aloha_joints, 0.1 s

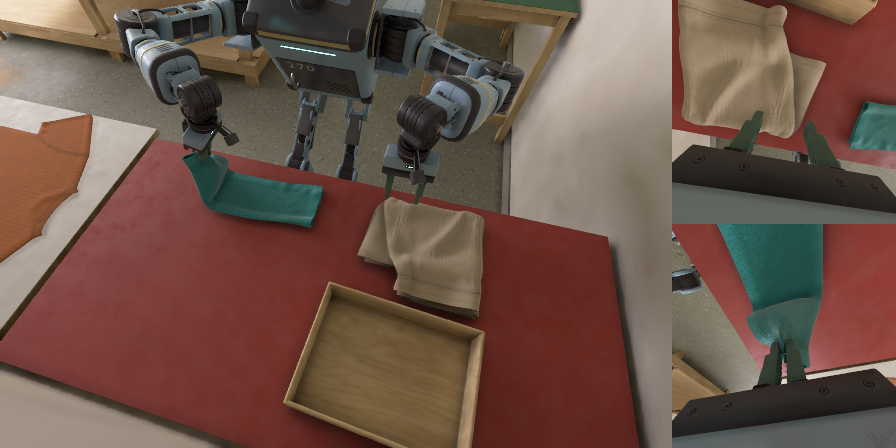R joints 139 25 -99 89 97 -103 -30, 550 -170 141, 0 -28 -96, 100 1 -1, 8. L joints 134 57 -84 93 91 -99 36, 563 361 175, 14 1 -99, 0 -100 -1, 57. Torso joints 324. Base. Camera 1073 349 833, -50 -15 -85, -28 96 0
[2.330, 0.993, -1.465, 1.624, 1.596, -1.725, 0.632, 0.51, 2.424, 0.445, -1.727, 1.547, 1.694, -1.800, -0.519, 0.07, 0.324, 0.000, 0.000, 0.000]

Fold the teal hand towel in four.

[2.332, 0.991, -1.465, 1.622, 1.596, -1.726, 0.632, 0.51, 2.470, 0.381, -1.788, 1.524, 1.714, -1.805, -0.507, 0.04, 0.323, 0.000, 0.000, 0.000]
